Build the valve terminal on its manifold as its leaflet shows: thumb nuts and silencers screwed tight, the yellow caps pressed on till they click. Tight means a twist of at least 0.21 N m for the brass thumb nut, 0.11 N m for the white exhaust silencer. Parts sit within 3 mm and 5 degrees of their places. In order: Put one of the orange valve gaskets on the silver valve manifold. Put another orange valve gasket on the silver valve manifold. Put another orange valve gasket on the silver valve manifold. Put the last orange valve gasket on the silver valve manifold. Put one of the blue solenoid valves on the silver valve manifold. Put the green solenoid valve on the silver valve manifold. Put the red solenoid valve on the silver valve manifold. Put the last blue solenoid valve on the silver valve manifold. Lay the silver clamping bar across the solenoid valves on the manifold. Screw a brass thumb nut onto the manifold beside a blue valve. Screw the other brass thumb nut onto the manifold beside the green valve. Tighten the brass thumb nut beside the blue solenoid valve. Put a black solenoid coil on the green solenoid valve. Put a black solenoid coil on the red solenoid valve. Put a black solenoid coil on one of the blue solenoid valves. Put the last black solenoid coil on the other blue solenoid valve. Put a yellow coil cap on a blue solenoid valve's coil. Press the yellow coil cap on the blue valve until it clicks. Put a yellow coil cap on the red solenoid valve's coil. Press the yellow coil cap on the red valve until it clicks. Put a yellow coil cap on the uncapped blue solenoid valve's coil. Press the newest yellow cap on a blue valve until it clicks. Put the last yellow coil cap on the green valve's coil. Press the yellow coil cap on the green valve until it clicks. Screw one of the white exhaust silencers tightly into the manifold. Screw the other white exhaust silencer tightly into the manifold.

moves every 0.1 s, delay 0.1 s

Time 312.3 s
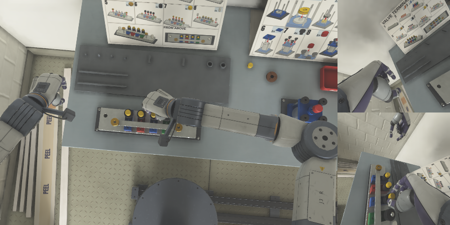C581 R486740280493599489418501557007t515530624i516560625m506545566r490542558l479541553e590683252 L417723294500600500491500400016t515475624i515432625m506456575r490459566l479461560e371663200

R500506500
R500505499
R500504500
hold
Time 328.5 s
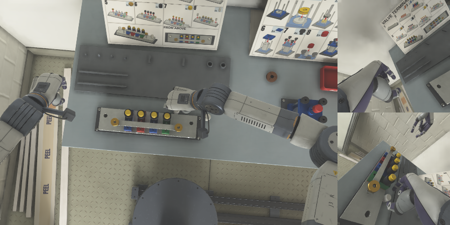C581 R506753287500600500402500520019t515523624i515571625m506543574r490540566l479539559e600682249 L417723294500600500491500400016t515475624i515432625m506456575r490459566l479461560e371663200

hold
R500500500
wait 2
R500507500
R500514501
R500518501
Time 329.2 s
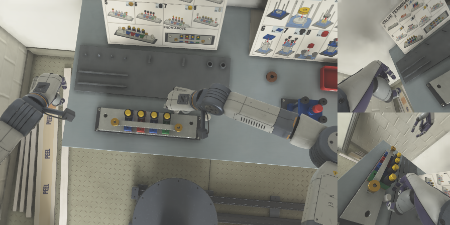C581 R506754287500600500402500520019t515523624i515571625m506543574r490540566l479539559e600682249 L417723294500600500491500400016t515475624i515432625m506456575r490459566l479461560e371663200

R500515500t500506500i500495500
R500510500t501513500i501489500
Rt500512500i501488500
Rt500502499i500497499
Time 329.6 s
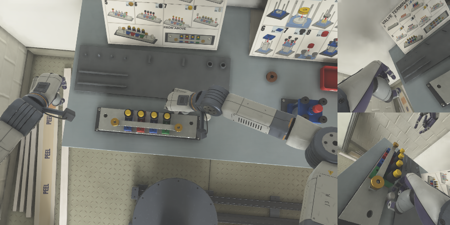C581 R506760287500600500402500520012t515528624i515567625m506543574r490540566l479539559e599686248 L417723294500600500491500400016t515475624i515432625m506456575r490459566l479461560e371663200

Rt501505498i501495498m500500498r500500499l500501499
R501501500t501510496i501490496m500500497r500500497l501500497
Rt501512496i501489497
Rt501512497m500500497r500500497l501500497
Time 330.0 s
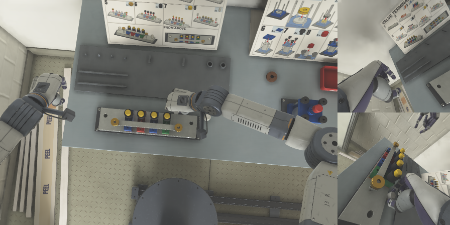C581 R506760287500600500402500520008t515531624i516564625m506544573r490540565l479539558e599686248 L417723294500600500491500400016t515475624i515432625m506456575r490459566l479461560e371663200

Ri502489497m500500497r500500497l501500497
Rm500500497
Rm500500497r500500497l500500498
hold
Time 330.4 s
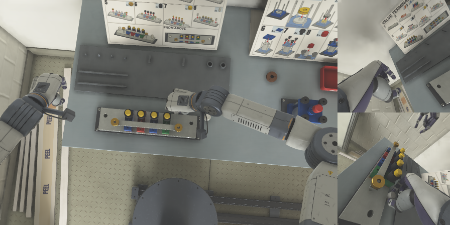C581 R506760287500600500402500520007t515532624i515564625m506544569r491540561l480539555e599686248 L417723294500600500491500400016t515475624i515432625m506456575r490459566l479461560e371663200

R500496500m500500497r500500497l500501498
R500489500
R500479500m500500497r499501498
R500468500500501500500m500500497l500501499e505481503
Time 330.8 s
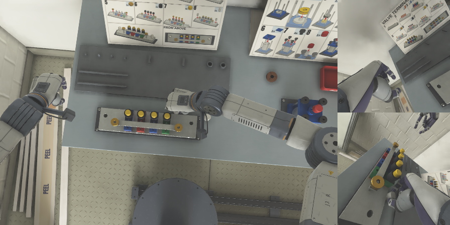C581 R506758287500600500402500520007t515532624i516564625m506544566r491540558l479540553e599685248 L417723294500600500491500400016t515475624i515432625m506456575r490459566l479461560e371663200

R504468497500506500500e510478501
R510478491500515500500e518478496
R517491484500523500500m500501499r500501499l500501499e525495488
R521497480500530501500e529511481
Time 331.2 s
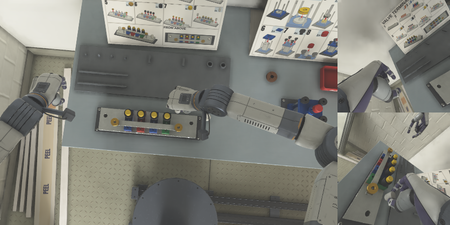C581 R507748286500600500404500528007t515532624i516564625m507544563r490541557l479541552e603678248 L416723294500600500491500400016t515475624i515432625m506456575r490459566l479461560e371663200

R522500479500533501500e528521478
R523500479500535501500r500502499e523523478
R519502483501529501500
R512507489501519501500
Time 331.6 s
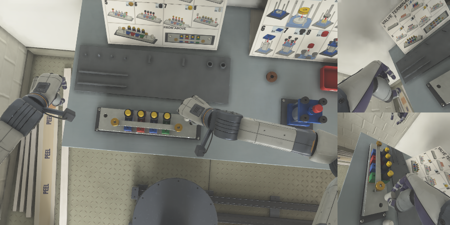C581 R516747278499600500423499564007t515532624i516564625m507545562r490542556l478542551e614683241 L417723294500600500491500400016t515475624i515432625m506456575r490459566l479461560e371663200

R505509495500509500500
hold
R500502500500501499500
hold
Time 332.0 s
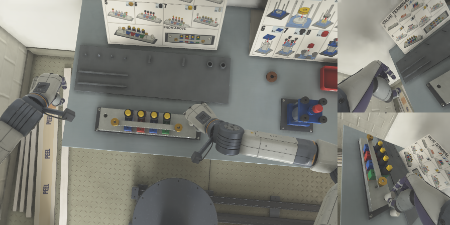C581 R519749275499600501436498577007t515532624i516564625m507545562r490543556l478542551e616689237 L417723294500600500491500400016t515475624i515432625m506456575r490459566l479461560e371663200

hold
hold
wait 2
R500501500
R500503500
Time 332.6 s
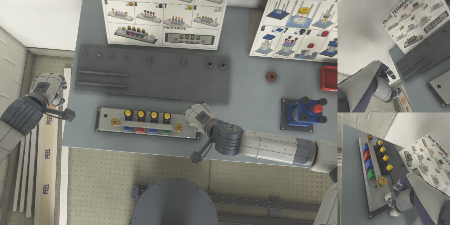C581 R519750275499600501436498577007t515532624i516564625m507545562r490543556l478542551e616689237 L417723294500600500491500400016t515475624i515432625m506456575r490459566l479461560e371663200

R500505500499500500500
R500505500
R500505500
R500505500
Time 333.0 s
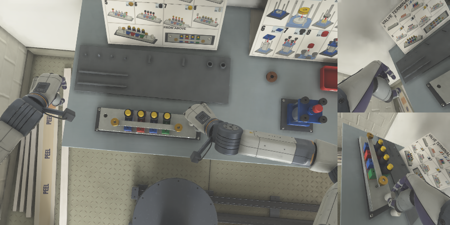C581 R519751275499600501436499577007t515532624i516564625m507545562r490543556l478542551e616689237 L417723294500600500491500400016t515475624i515432625m506456575r490459566l479461560e371663200

R500504500
R500502500
R500500500
hold
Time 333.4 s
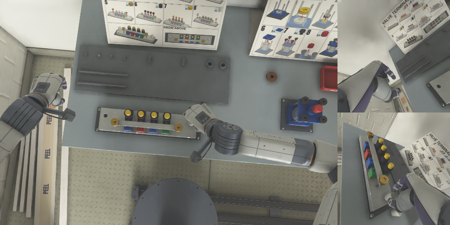C581 R519752275499600501436499577007t515532624i516563625m507545562r490543556l478542551e615690237 L417723294500600500491500400016t515475624i515432625m506456575r490459566l479461560e371663200

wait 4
Rt501507498i501493498
R500499500t500502500i500498500
Rt500498500i500502500
R499499499t500499500i500501500
R494500496
R490500491
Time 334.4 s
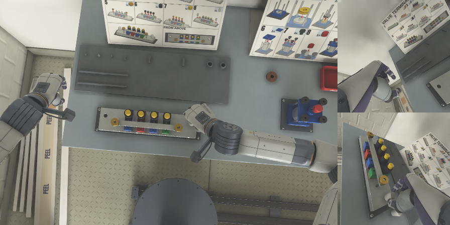C581 R519752275499600501436499577010t515530624i515565625m507545562r490543556l478542551e616690237 L417723294500600500491500400016t515475624i515432625m506456575r490459566l479461560e371663200

R493501486499500499500
R501500486t500499500m500499504r500499502l500499501
R509500496500500500500m500498507r500498506l500498505
R515500507t500498500r500499504l500499504
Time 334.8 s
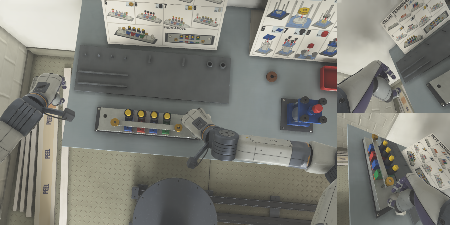C581 R517752270500600500436500577010t515530624i515565625m507544564r490542557l478541551e614691237 L416723294500600500491500400016t515475624i515432625m506456575r490459566l479461560e371663200

R520501512m500500503r500497504l500499503
R522501515m500501505r500498503l500500502
R512502523i498495499
R496502526i499489498r500500502l501500502
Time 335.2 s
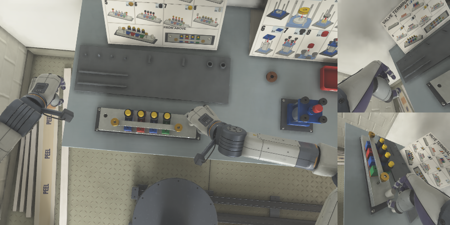C581 R523752274500600500436499577015t515528624i515573626m507543571r490539562l478540556e618690235 L416723294500600500491500400016t515475624i515432625m506456575r490459566l479461560e371663200

R482500514e481499516
R478499498i500499500r500500502l501500502
R478499488i500501500m500500501
R479499486r500501502
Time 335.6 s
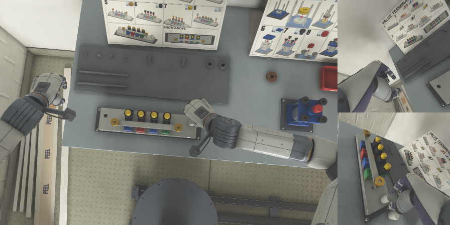C581 R518752279500600500436500577015t508524624i515565625m507544573r490539564l479540558e614689239 L417723294500600500491500400016t515475624i515432625m506456575r490459566l479461560e371663200

R492499479t511507500i500501500l500499501
R506500475t513512499
R518501487t505507499
R521501502t500501500
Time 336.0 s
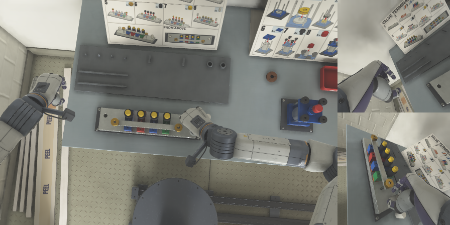C581 R517752271500600500436500577011t517529624i515566625m507544574r490540566l479539559e613691238 L416723294500600500491500400016t515475624i515432625m506456575r490459566l479461560e371663200

R521500511t497499500
R521500515
R511501523i499493499
R494502524i499488499
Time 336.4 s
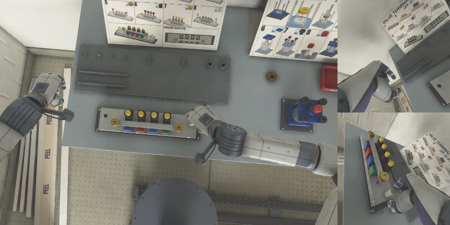C581 R523752275500600500436500577014t515529624i515572626m507544574r490540566l479539559e618690235 L416723294500600500491500400016t515475624i515432625m506456575r490459566l479461560e371663200

R481500513i500494499e481499515
R479500497i500499500
R479499489i500502500
R479500486t505502500
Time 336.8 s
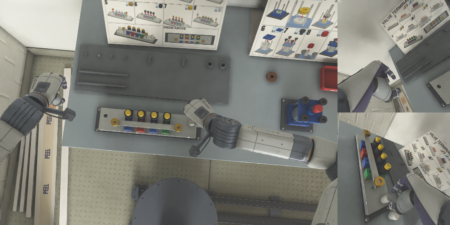C581 R518752279500600500436500577014t508525624i515564625m507544574r490540566l479539559e614689238 L417723294500600500491500400016t515475624i515432625m506456575r490459566l479461560e371663200

R491500479t511506501
R506500474t514511500
R518500487t506507500
R521500502t500501500
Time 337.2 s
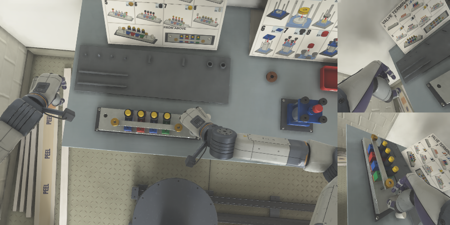C581 R517752271500600500436500577011t517529625i515565625m507544574r490540566l479539559e613691238 L416723294500600500491500400016t515475624i515432625m506456575r490459566l479461560e371663200

R521500512t497499500
R521501515
R511502523i499493499
R494502524i499489498e486494514
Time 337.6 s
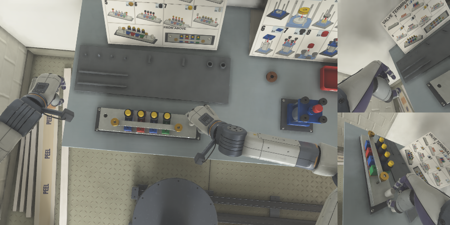C581 R523752275500600500436500577014t515528625i515572626m507544574r490540566l479539559e618689235 L416723294500600500491500400016t515475624i515432625m506456575r490459566l479461560e371663200

R482499513i500495499e481499516
R479499498i500499500
R479500488i500501500
R479500486t505502500
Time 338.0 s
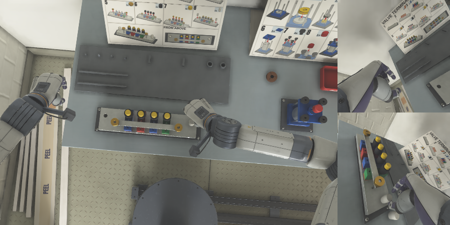C581 R518752279500600500436500577014t508525624i515564625m507544574r490540566l479539559e614689239 L417723294500600500491500400016t515475624i515432625m506456575r490459566l479461560e371663200

R491500478t511506500i500501500
R506499475t513511499
R518500487t505506499
R521500503t500501500
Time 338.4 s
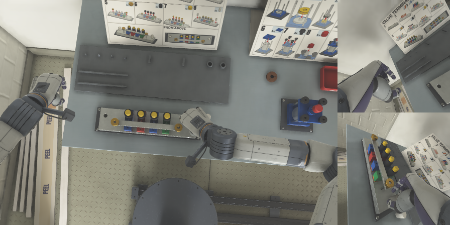C581 R517752271500600500436500577011t517529624i515565625m507544574r490540566l479539559e613691238 L416723294500600500491500400016t515475624i515432625m506456575r490459566l479461560e371663200

R521500511t498499500
R521501515t497499500
R512502523i499494499e500491503
R495502525i499489498
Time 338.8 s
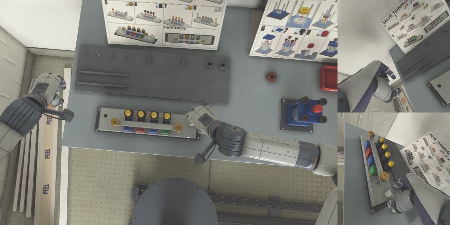C581 R523752275500600500436499577015t516528624i515572626m507544574r490540566l479539559e618690235 L416723294500600500491500400016t515475624i515432625m506456575r490459566l479461560e371663200

R482500513
R479499497i500499500
R478500489
R478499488t505502500
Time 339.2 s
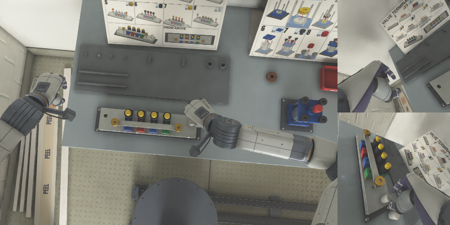C581 R518753278500600500436500577014t508525624i515565625m507544574r490540566l479539559e614689238 L417723294500600500491500400016t515475624i515432625m506456575r490459566l479461560e371663200

R489500486t511506500
R502499487t514512500
R513500495t508511499
R514500503t500502500
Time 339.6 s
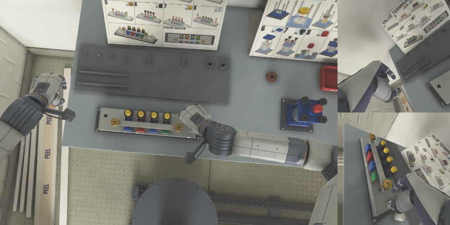C581 R516752274500600500436500577011t517529624i515565625m507544574r490540566l479539559e612691239 L416723294500600500491500400016t515475624i515432625m506456575r490459566l479461560e371663200

R510501505t497499500
Rt496497500
R500500501
hold
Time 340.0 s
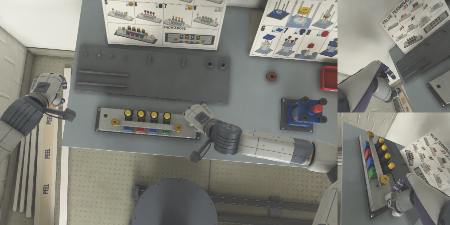C581 R519753275500600500436500577011t516529624i515565625m507544574r490540566l479539559e615690237 L417723294500600500491500400016t515475624i515432625m506456575r490459566l479461560e371663200

hold
R495500496
R491501491
R493501486e497502501
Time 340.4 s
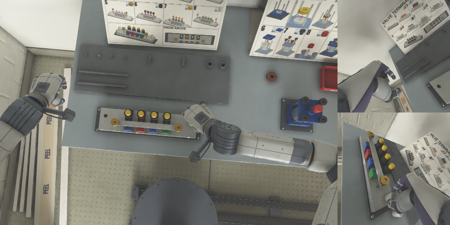C581 R518752274500600500436500577011t515528624i515565625m507544574r490540566l479539559e615690237 L417723294500600500491500400016t515475624i515432625m506456575r490459566l479461560e371663200

R501500486
R509499495
R515500506
R519500512
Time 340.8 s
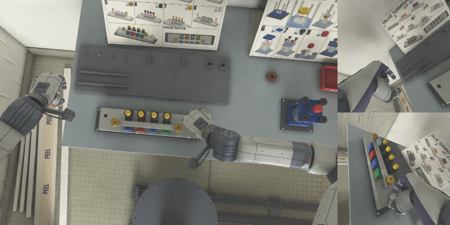C581 R518753271499600500436500577011t515528624i516565625m507544574r490540566l479539559e615691237 L416723294500600500491500400016t515475624i515432625m506456575r490459566l479461560e371663200

R522501515i499500500
R513502524i498496499
R496502526i499490498
R481500514
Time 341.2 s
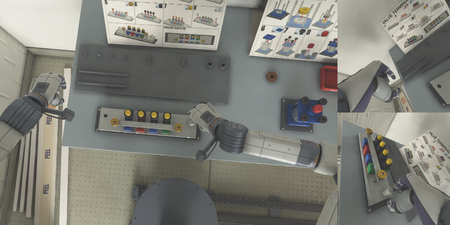C581 R523753277500600500436500577012t515528624i515567626m507544574r490540566l479539559e619689235 L417723294500600500491500400016t515475624i515432625m506456575r490459566l479461560e371663200

R478499498i500499500
R479500488e487504508
R479500486t505503500e488505507
R491500478t511507500e498504500
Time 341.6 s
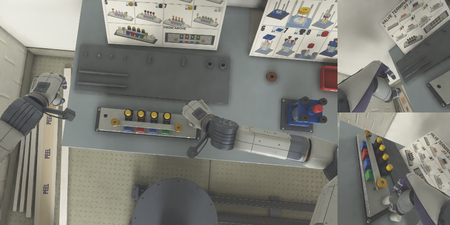C581 R517753278500600500436500577019t505520624i515565625m507544574r490540566l479539559e613690239 L417723294500600500491500400016t515475624i515432625m506456575r490459566l479461560e371663200

R505499475t513512500e512504490
R518500487
R521500502t500501500
R522500511t498499500
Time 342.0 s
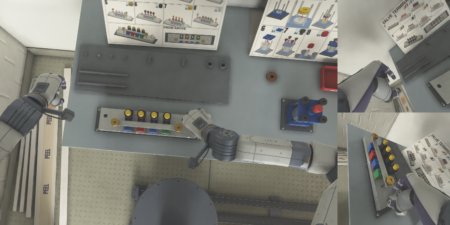C581 R518753271500600500436499577009t518530624i515566625m507544574r490540566l479539559e615691237 L416723294500600500491500400016t515475624i515432625m506456575r490459566l479461560e371663200

R521501514t497498500
R511502522
R493502523i500490498
R481500513
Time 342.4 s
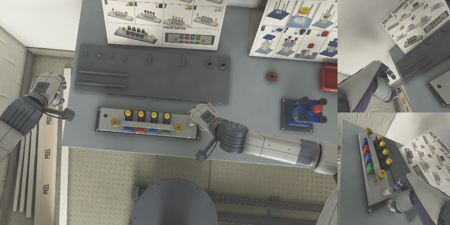C581 R523753277500600500436500577012t515528624i515567626m507544574r490540566l479539559e619688235 L417723294500600500491500400016t515475624i515432625m506456575r490459566l479461560e371663200

R479499498i500499500
R479500489
R479500486t505503500i500501501e486505507
R491500479t511506500i500501500
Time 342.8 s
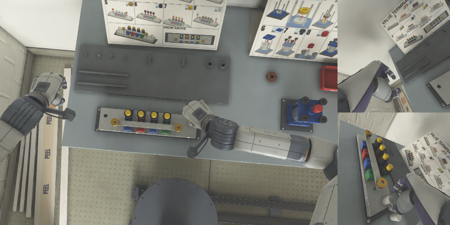C581 R517753278500600500436500577019t505520624i515565625m507544574r490540566l479539559e613690239 L417723294499600500491500400016t515475624i515432625m506456575r490459566l479461560e371663200

R505499475t513512499
R518501487
R520500502t500501500
R521500511t498499500
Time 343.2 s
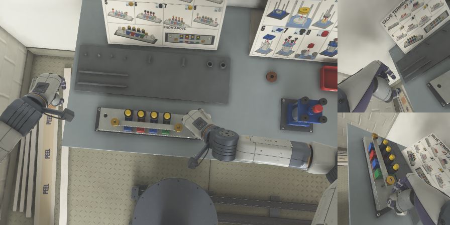C581 R518753271500600500436500577010t518530624i515566625m507544574r490540566l479539559e615691237 L416723294500600500491500400016t515475624i515432625m506456575r490459566l479461560e371663200

R521501514
R511502522t498499500i499493499
R494501524i500489498
R481499513i500495499
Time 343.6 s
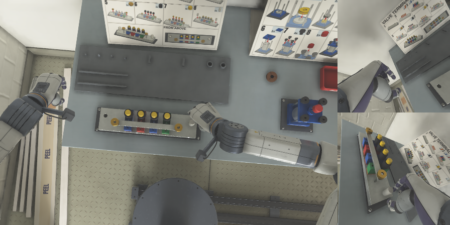C581 R523753277500600500436500577012t515529624i515567626m507544574r490540566l479539559e618689235 L417723294500600500491500400016t515475624i515432625m506456575r490459566l479461560e371663200

R478499498i500499500e484503511
R479500489e487504508
R479500487t506503500i500501500
R490500486t512506500i500501500
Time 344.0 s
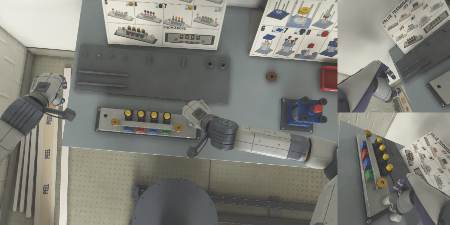C581 R517753278500600500436500577018t504521624i515565625m507544574r490540566l479539559e613689239 L417723294499600500491500400016t515475624i515432625m506456575r490459566l479461560e371663200

R502500487t515512500
R513500496t508511499
R514501502t500502500
R510500505t497499500
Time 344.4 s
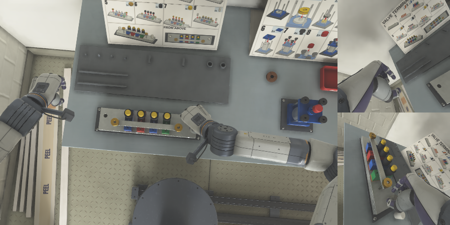C581 R517753274500600500436500577009t519531624i515565625m507544574r490540566l479539559e613690238 L416723294500600500491500400016t515475624i515432625m506456575r490459566l479461560e371663200

Rt496497500
Rt497498500
hold
hold
